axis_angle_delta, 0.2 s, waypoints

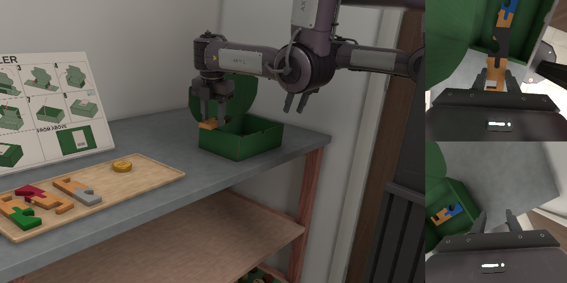R 442 -234 115, 24 0 -97, -26 -96 -6, 44. L 447 109 116, 7 -17 -98, -93 -37 0, 40. Base. Camera -387 810 422, 72 -61 -32, -62 -78 8

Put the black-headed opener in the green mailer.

right position: 0.0 0.0 0.0; rotation: 0.93 0.36 0.11 0.1
left position: 1.8 -6.3 -0.3; rotation: -0.07 0.00 -1.00 8.0; gripper: 3.0
base: 0.0 0.0 0.0
